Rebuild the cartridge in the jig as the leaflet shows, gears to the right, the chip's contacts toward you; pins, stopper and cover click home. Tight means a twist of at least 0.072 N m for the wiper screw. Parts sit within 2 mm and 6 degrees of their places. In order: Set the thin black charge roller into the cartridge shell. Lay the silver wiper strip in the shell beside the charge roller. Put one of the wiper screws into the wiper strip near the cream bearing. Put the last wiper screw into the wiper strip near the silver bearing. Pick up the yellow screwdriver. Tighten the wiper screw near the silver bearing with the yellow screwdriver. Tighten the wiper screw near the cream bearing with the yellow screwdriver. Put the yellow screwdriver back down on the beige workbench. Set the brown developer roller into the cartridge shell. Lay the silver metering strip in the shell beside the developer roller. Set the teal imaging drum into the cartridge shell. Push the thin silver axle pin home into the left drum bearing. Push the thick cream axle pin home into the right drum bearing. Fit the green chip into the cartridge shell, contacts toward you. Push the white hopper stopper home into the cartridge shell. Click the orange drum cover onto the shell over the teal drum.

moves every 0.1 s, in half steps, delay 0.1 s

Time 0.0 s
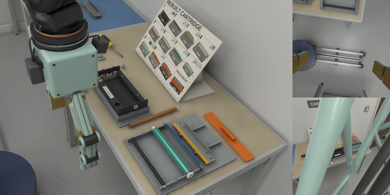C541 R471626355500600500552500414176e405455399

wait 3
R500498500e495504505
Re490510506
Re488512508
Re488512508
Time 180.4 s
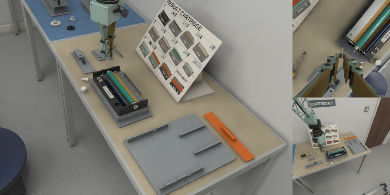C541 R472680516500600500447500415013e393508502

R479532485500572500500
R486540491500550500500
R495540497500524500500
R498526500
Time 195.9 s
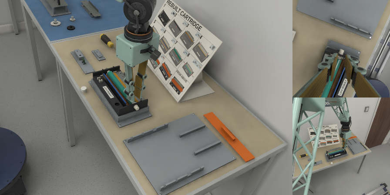C541 R502678455501600500433500425023e411521471

R441498575502420502500
R441500575503422503500
R443502576503420503500
R443500576502420502500
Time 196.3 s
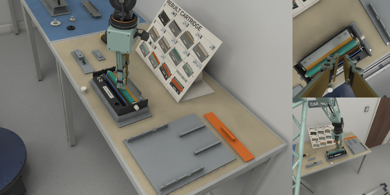C541 R490679471501600499487499401014e402514480

R443500574502422502500
R441500575501422504500
R443500576501420504500
R443500576502420502500
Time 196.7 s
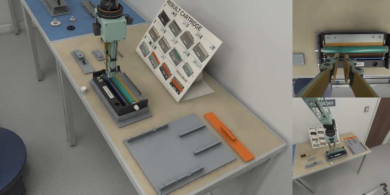C541 R478679487502600499545498411014e395509488

R443500574503422503500
R443498576503422503500
R443500576502420502500
R441500575502420502500
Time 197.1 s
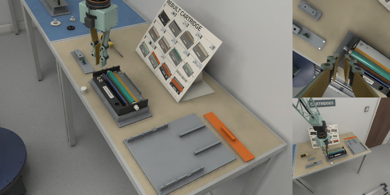C541 R465679503501600499588498452014e387504496

R443502576503422505500
R445500576503422505500
R445502574503422503500
R449518567503430503500
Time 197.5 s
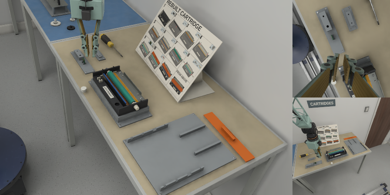C541 R453679519501600499600499510014e380502504

R457534556503442503500
R474544535503464503500
R489540514503486503500
R500528502
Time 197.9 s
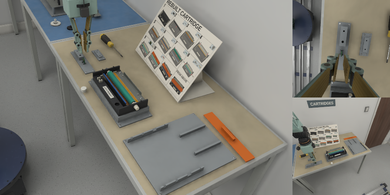C541 R444684531501600499586500550014e380502511

hold
R500500500502500500500
hold
R500504500
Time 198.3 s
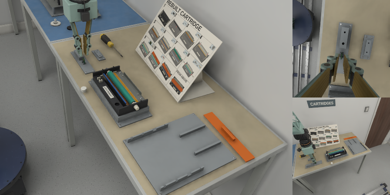C541 R443688531500600500586500552014e383504512

R502522500
R502540502
R502542502
R500530500
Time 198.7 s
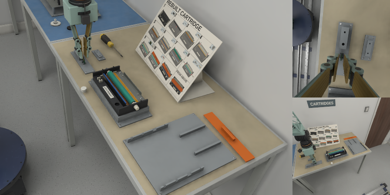C541 R444692531500600500586500552014e387506513

R500516500
hold
hold
R500500500500500500485
